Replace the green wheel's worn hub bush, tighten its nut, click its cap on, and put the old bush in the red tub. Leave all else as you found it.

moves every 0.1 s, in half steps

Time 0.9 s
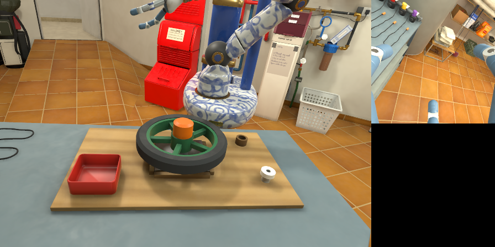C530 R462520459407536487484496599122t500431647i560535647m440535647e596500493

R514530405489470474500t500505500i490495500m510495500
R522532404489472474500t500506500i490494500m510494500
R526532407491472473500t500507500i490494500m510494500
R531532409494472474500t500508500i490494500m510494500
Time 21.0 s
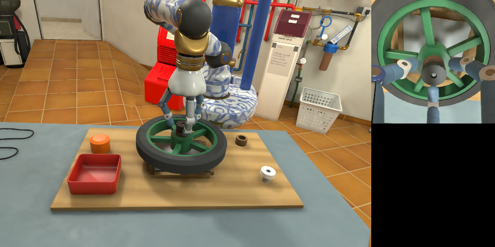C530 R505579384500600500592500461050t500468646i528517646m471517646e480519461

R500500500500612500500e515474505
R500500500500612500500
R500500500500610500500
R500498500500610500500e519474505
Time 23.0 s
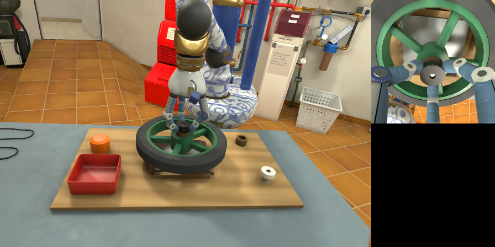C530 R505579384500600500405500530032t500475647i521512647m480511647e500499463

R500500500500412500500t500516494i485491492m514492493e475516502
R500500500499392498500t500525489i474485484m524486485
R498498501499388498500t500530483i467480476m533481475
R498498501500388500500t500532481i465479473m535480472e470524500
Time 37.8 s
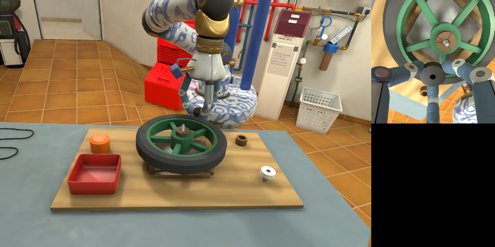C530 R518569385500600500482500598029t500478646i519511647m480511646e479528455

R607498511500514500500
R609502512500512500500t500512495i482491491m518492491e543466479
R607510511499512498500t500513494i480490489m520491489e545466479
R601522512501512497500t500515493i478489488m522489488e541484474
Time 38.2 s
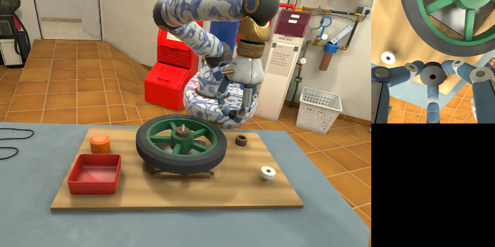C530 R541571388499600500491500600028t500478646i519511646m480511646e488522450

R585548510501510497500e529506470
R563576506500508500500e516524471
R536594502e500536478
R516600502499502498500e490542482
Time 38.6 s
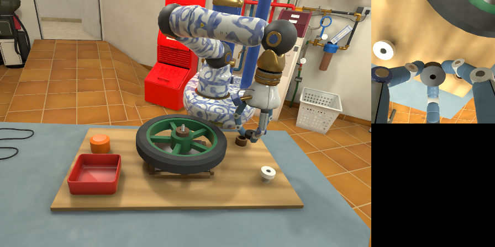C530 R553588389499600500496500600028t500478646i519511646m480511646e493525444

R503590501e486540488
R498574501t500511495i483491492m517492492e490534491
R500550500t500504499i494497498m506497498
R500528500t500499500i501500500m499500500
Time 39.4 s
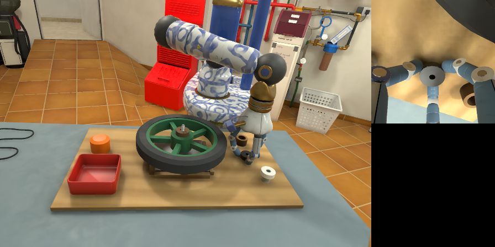C530 R553603389500600500496500600034t500474646i521511646m478512646e491533441

Rt500494500i508505500m494504500
Rt500496500i508505500m494504500
R500496500i506504500m495503500
R500478500
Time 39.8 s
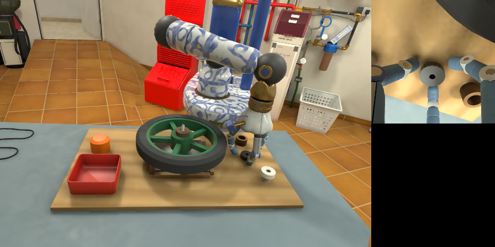C530 R553603389500600500496500600048t500469646i529516646m472516646e491533441

R497456499i499500500m500500501
R493428499500502500500i497499500m502499500e503472512
R484410498500504500500m502499500e501466517
R464404498500508500500i498499500e496462526
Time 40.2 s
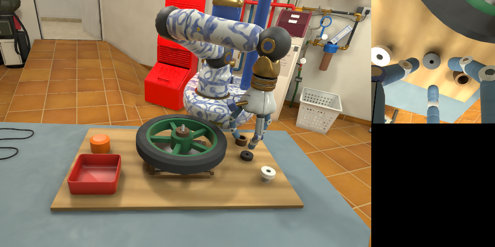C530 R551589389500600499498501600047t500469646i528516646m472516646e491527444

R444412496502512499500e489464531
R423432493502518499500e480474535
R409452491501522502500e474484535
R398474489501524502500e469494535
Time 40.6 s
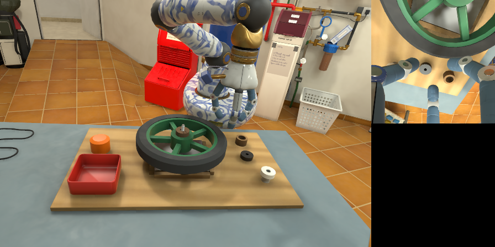C530 R533573387500600500513500599046t500469646i527516646m473516646e487521452

R393488489501524502500e468500533
R394496491501526502500e471504530
R400500490500524500500e474506526
R418500491500520500500e480506519
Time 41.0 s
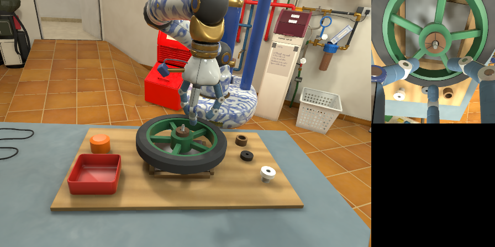C530 R511572385501600500530499595046t500469646i527516646m473516646e480522458

R441500494499514503500
R471500497499508503500
hold
hold
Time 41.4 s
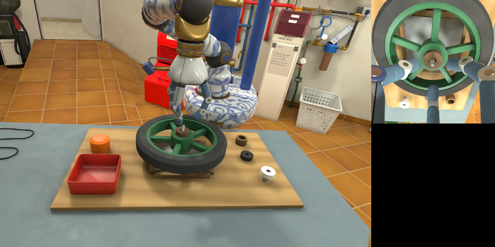C530 R505572384500600500535500594046t500469646i527516646m473516646e478523460

hold
R500514500
R500530500
R500536500
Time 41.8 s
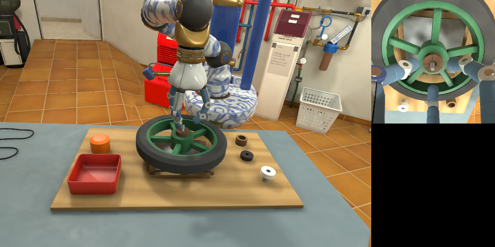C530 R505576384500600500535500594046t500469646i527516646m473516646e478524460

R502536499t500502500i499499500m502499500
R502532499t500504500i497498500m504498500
R500526500m504498500
R500516500t500504500i497498500m504498500
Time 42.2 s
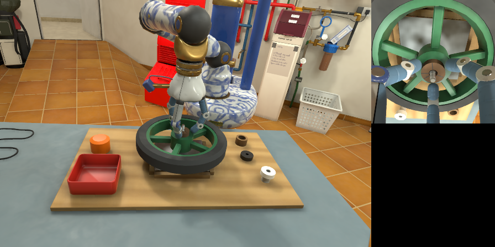C530 R505583384500600500535500594039t500473646i524514646m476514646e476526460

R500506500t500504500i497498500m504498500
Rt500504500i497498500m504498500
Rt500504500i497498500m504498500
R500496500t500499500i497498500m504497500
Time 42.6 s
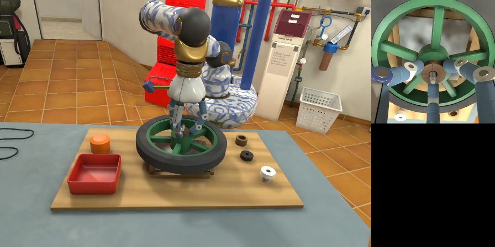C530 R505583384500600500535500594032t500477647i521512646m479512647e476526460

R500478500t500501500i499500500m501499500e504498498
R500456500t500507498i493496497m508495496e510486498
R500436500t500513495i485491493m516491492e514476498
R497428499t500516492i480488489m521488488e519472499
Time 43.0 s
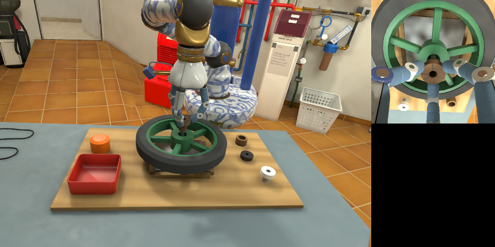C530 R505572384500600500535500594029t500478646i520512646m481511646e478524460

R483438492498502501500m519488489e516478497
R468452481495504504500t500515493
R441474464490506507500i482489490
R418492450486508508500
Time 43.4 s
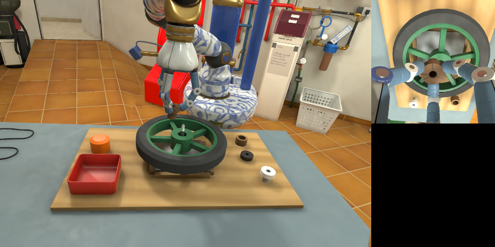C530 R495564378497600494538506592028t500478646i519512646m481511646e481520459

R408500446484510509500
R404502443482512510500
R404502443482512508500e502522480
R403502441482510508500e506526474
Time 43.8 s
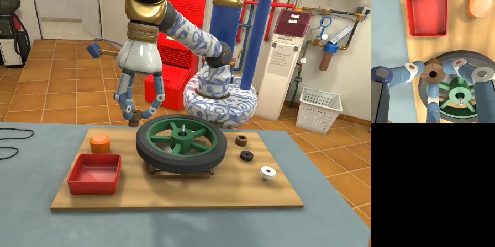C530 R475564366491598483545519587028t500478646i519512646m481511646e482523455

R403506441480510509500e508526473
R409514443480510509500
R421540451483510507500
R438564461488508507500
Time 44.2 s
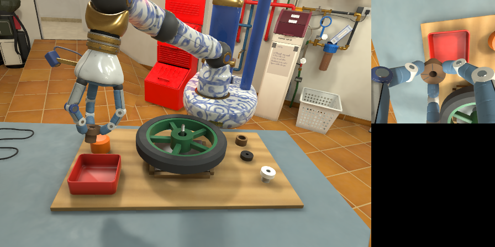C530 R456570354486595473550530581028t500478646i519512646m481511646e484530448

R461568475492504506500
R485556489
R495532498
hold
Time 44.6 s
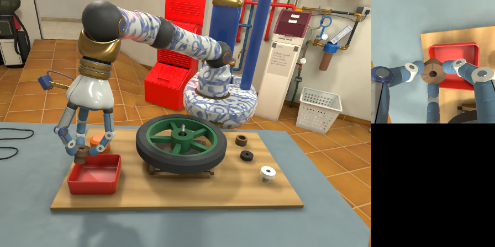C530 R452580352483594471550534580028t500478646i519512646m481511646e482535448

hold
R502500499
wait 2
R503508503496516495500
R509520505494530492500e484508513
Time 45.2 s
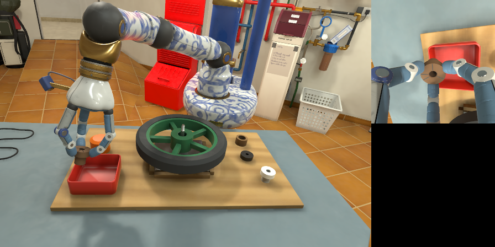C530 R453580352483594470554534577028t500478646i519512646m481511646e481535449

R509538505494528492500e479516513
R506554504495522493500e478522514
R502556504
R501546502499504498500t500512495i486492493m514491493
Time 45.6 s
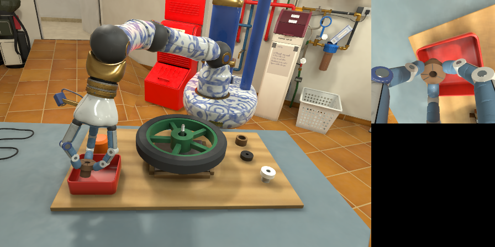C530 R454591353483594470568534566028t500478646i519512646m481511646e476539452

R502532499t500504498i495497498m505497498
R500524500t500499500i501500500m499500500
Rt500499500i501500500m499500500
R500502500t500498500i501501500m499501500
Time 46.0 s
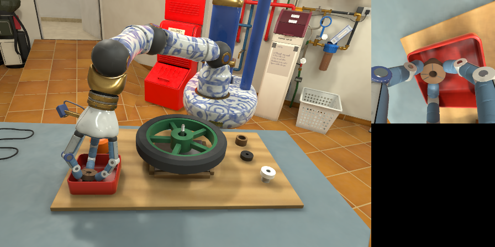C530 R454596353483594470568533565032t500476646i521512646m479512646e475542452

Rt500498500i502501500m499501500
Rt500495500i504502500m496503500
Ri504502500m495502500
hold
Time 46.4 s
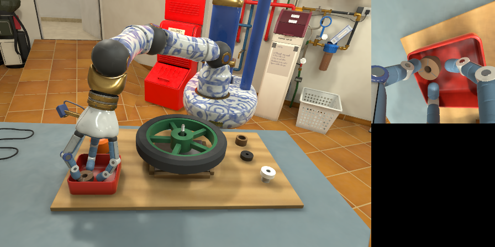C530 R454596353483594470568533565040t500471646i524514646m476514646e475542452

Rt500498500m498501500
R500484500
R501464502
R503440501
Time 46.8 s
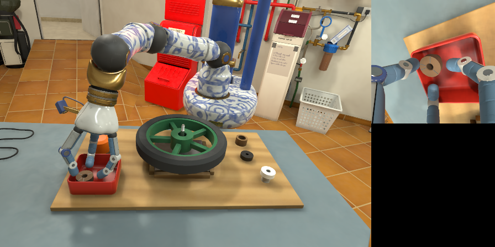C530 R454592353483594470568533565044t500470646i526515646m474515646e476540452

R507422501e516470497
R528420505496496500500e504466509
R553428508492492501500
R575452514488488503500
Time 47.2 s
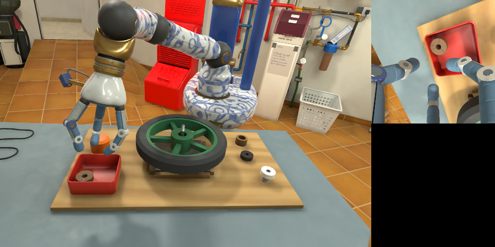C530 R460576354483593466566536566044t500470646i526515646m474515646e477532455

R594480517488486503500
R604496519488486503500e482480540
R607500518490486502500e490486524
R607500518494484502500e501484513
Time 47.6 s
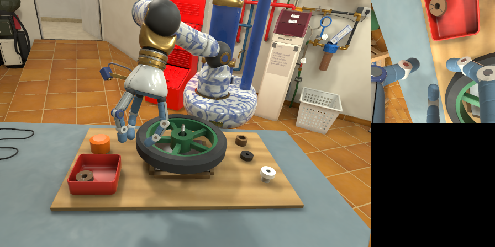C530 R482573357484589457558544569044t500470646i526515646m474515646e474526463

R607502518500484500500e511482500
R609500517504486500500e519484488
R607500516506486500500e525484476
R604500515511486500500e531486470
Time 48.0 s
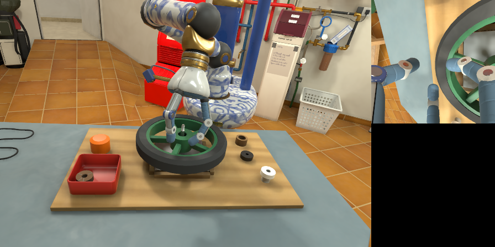C530 R505573361488589456549544575044t500470646i526515646m474515646e478522462

R607500516515486500500e537488460
R606500514517486499500e543494453
R606498514521486498500e551496450
R606498514525486498500e561500444
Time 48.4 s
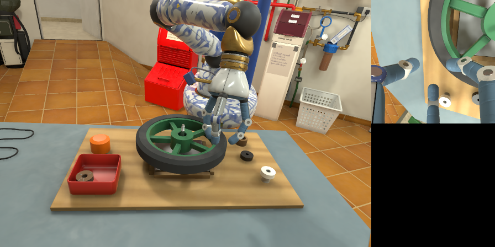C530 R528573364492594467541534585044t500470646i526515646m474515646e487520452

R606500514529486496500e568506439
R605502512533486495500e573516437
R601504512533486495500
R585526510528488495500
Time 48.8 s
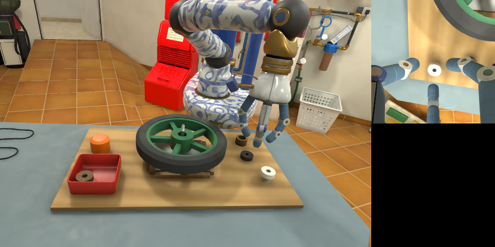C530 R551574368497599489532512594044t500470646i526515646m474515646e503522439

R564554508522492495500
R536562504514494496500
R516554502
R503534503
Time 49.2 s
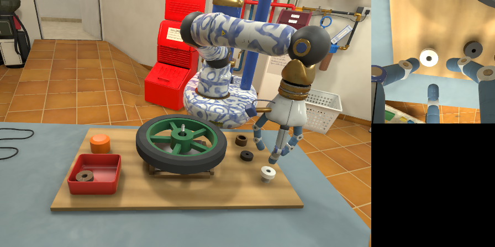C530 R561586369500600500528500596044t500470646i526515646m474515646e510529432

R501514502e496512495
hold
hold
hold
hold
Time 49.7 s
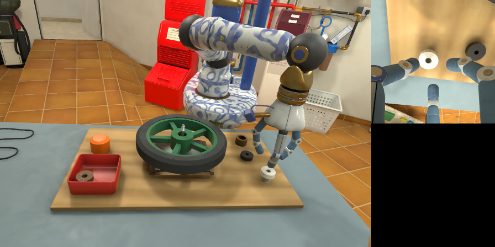C530 R561588369500600500528500596044t500470646i526515646m474515646e509530432

R501520491
R502540484t500502500i499499500m502499500
R502548488t500504500i497498500m504497500
R498544496
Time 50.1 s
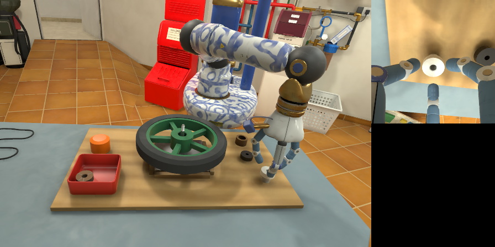C530 R561594367500600500528500596042t500471646i525515646m475515646e510534430

R498524501t500504500i497498500m504497500
R500508500t500504500i497498500m504498500
Rt500504500i497498500m504498500
Rt500504500i497498500m504498500
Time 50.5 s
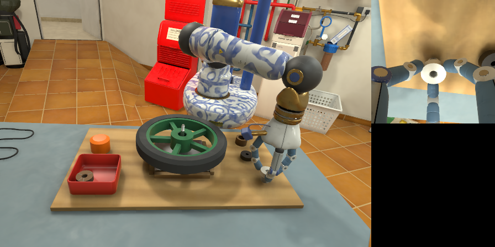C530 R561598367500600500528500596032t500476646i522512646m480512647e509535430

R500496500t500503499i496498498m505497498
R500478500t500508496i488493494m512493493
R500458500t500514493i481489490m519489489e505488502
R498438501t500515493i480489490m519489489
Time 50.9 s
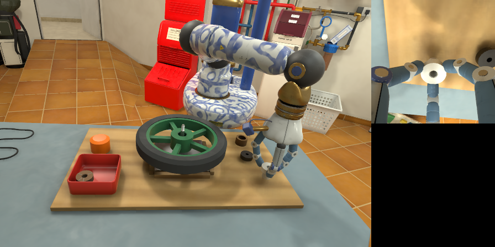C530 R561594367500600500528500596029t500478646i521511646m482510646e510533431

R498426501m518490490
R494418502502502499500
R486412504502504499500
R463414511500508500500e491466521
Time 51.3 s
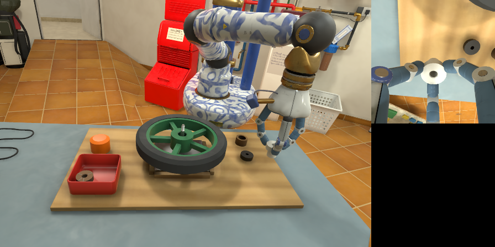C530 R559576367500600500529500596028t500478645i520511646m482510645e512525433

R439426519500514500500e469470528
R415452525500518500500e447474538
R402478531501522502500e434480545
R396492531501524502500e430488549
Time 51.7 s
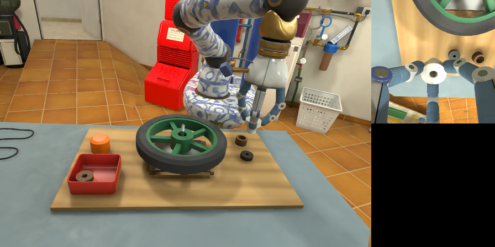C530 R543565373500600499542500591028t500478645i520511646m482510645e502520441

R394498532502524499500e433492552
R394500532502522499500e439494552
R398500532501522502500e446496551
R402500531501522502500
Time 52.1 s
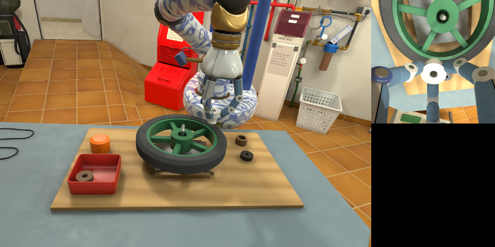C530 R520565379500600499557500582028t500478645i520511646m482510645e488518453

R410502527502520499500
R434512519502514499500
R463520511501508502500
R486514504501504502500
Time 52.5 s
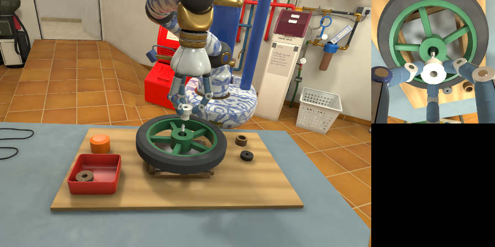C530 R505567384500600500565500576028t500478645i520511646m482510645e481518460

hold
R500500500
Rm518491491
R500502500
R502510499
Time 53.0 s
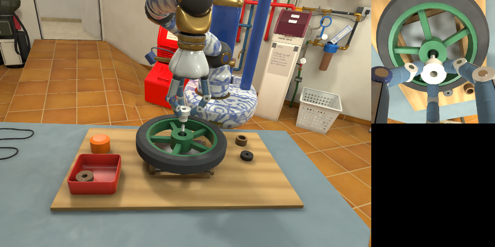C530 R505568384500600500566500575028t500478645i520511646m482510646e481519460

R502518499
R501522497
R499522498e492516497
R500524500
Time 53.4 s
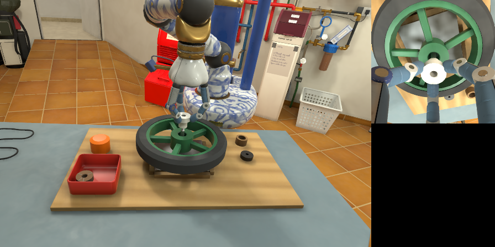C530 R505573384500600500566500575028t500478645i520511646m482510646e480521460

R501528502
R501530502
R500530500
R500530500
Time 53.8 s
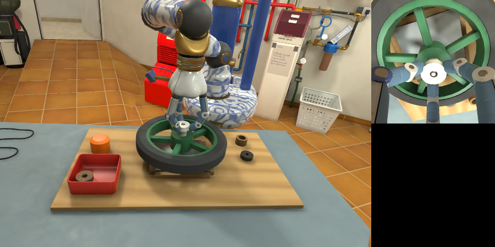C530 R505580384500600500566500575028t500478645i520511646m482510646e478523460

R500528500
R500518500
hold
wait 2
Rt500507497i490494495m510496496
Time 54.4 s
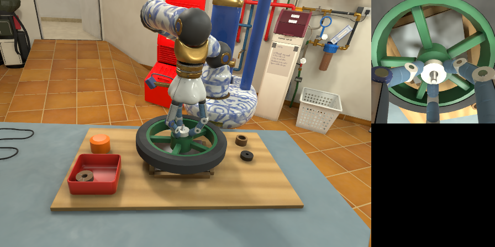C530 R505583384500600500566500575028t500478645i520511646m482510646e477525460

Rt500499500i499500500m501500500
Ri501500500m499500500
Rt500499500i501501500m499501500
Rt500498500i501501500m498501500
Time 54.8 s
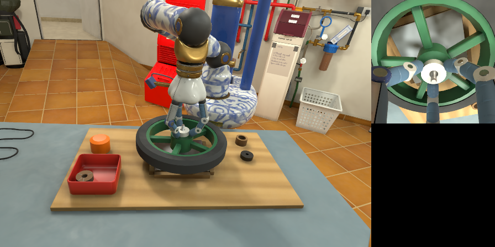C530 R505583384500600500566500575032t500476646i522512646m480511646e477525460

Rt500498500i502501500
Rt500495500i504502500m494504500
Rm493504500
Rt500496500m495503500
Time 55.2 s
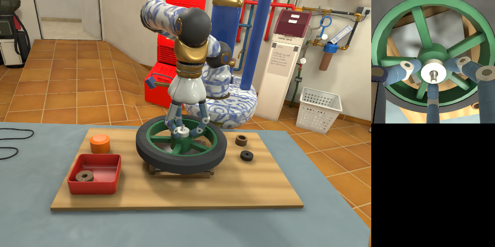C530 R505583384500600500566500575041t500471646i525514646m475514646e477525460

Rt500498501
R500490500i501501501
R500470500
R503458501500498500500e506488500
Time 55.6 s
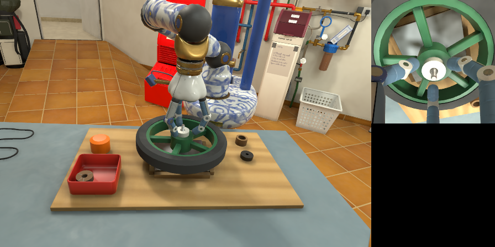C530 R505580384500600500566500575046t500469647i527515647m473515646e478523460

R510456502500494500500
R529468503500484500500t500501500i499500500m501500501
R560484507500468500500
R582496509500454500500
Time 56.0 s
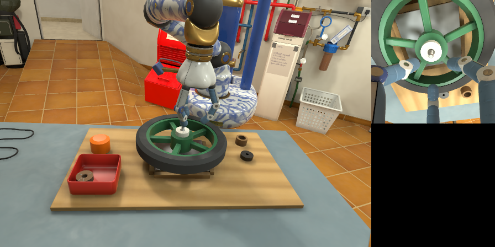C530 R512573385500600500556500583045t500470647i527515647m474515647e480521459

R595500510500446500500e521506472
R601500512500444500500e525510466
R601500512500444500500
R601508512502444499500
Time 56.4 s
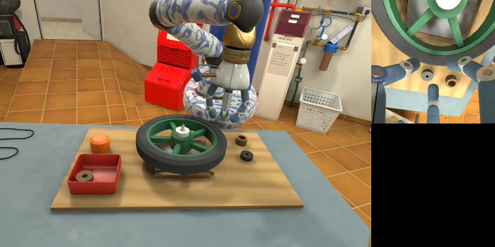C530 R533573387499600500517500599044t500470647i526515647m474515647e486522452

R596522511501446497500
R580544510499454498500e523528462
R557566506499468498500e510538467
R534572503499480498500e503536477
